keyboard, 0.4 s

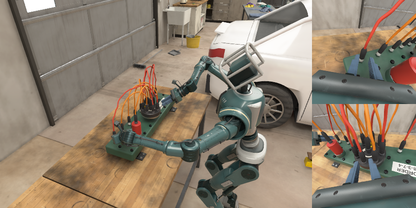R 32 773 1260, -85 52 -9, -10 0 100, 27. L -243 837 1014, -47 51 72, 83 -1 55, 27. Base. Camera 990, -1 53 85, 100 2 0

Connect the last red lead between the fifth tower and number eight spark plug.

R> d62 f14 w55 i7 q12 l10 L> d51 r8 w4 k7 e11 l5
